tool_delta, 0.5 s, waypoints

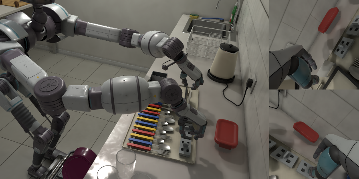R 286 717 739, 1 100 0, 97 -1 -22, 19, tips 22 31 153, 23 85 155, 8 55 93. L 344 679 1083, 16 91 39, -89 -4 45, 20, tips 21 -38 153, 30 -78 155, 5 -79 154. Base. Camera 1699, 4 56 83, 100 -7 0

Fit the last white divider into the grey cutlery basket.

R500500500500500500501t500500501i500500500m500500501 L508481502488500476501t500500500i500500500m500500500 B500500500
